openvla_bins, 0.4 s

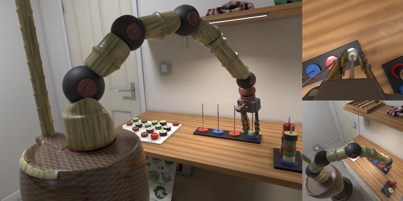R 511 151 1068, 28 89 37, 63 13 -77, 36. Base. Camera 482, -8 -97 -23

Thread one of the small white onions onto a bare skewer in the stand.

129 129 129 128 128 128 92 128 128 128
